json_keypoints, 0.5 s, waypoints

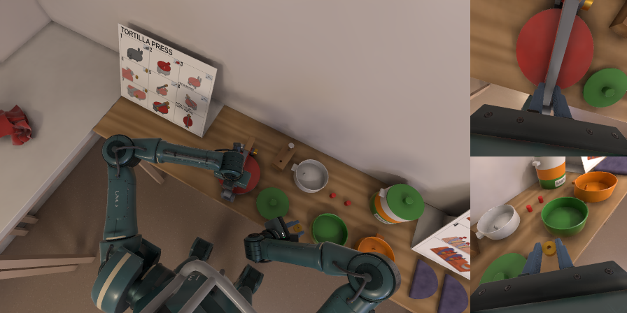R 393 -163 59, 62 -53 -58, -65 -76 0, 27. L 427 107 80, 3 0 -100, 9 -100 0, 18. Base. Camera 217 4 923, 33 16 -93, 47 -88 2
{"right": {"points": [318.3, -99.1, 128.4, 408.2, -144.7, 59.1, 377.9, -180.5, 59.4]}, "left": {"points": [423.2, 107.5, 199.7, 428.5, 88.8, 79.8, 425.3, 126.1, 79.7]}, "base": [0.0, 0.0, 0.000]}

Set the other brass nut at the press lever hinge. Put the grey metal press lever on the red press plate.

{"right": {"points": [318.2, -99.1, 128.5, 399.5, -154.9, 59.4, 386.3, -170.5, 59.5]}, "left": {"points": [422.3, 107.4, 187.9, 427.5, 97.4, 68.0, 425.8, 117.4, 67.9]}, "base": [0.1, 0.1, 0.000]}
